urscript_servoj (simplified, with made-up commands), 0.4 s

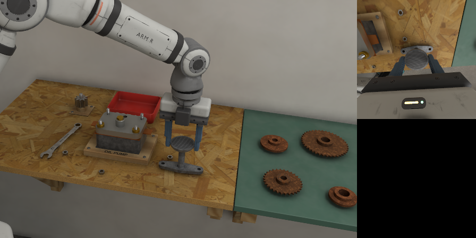R joints 44 27 94 0 59 -53, 455 -385 85, 0 0 -100, 16 -99 0, 59. Torso joints 358. Camera -359 -632 685, 81 26 -53, 34 -94 6
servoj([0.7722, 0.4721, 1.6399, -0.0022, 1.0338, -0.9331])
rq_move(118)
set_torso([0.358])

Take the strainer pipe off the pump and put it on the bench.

servoj([0.7724, 0.4748, 1.6498, -0.0022, 1.0216, -0.9333])
rq_move(144)
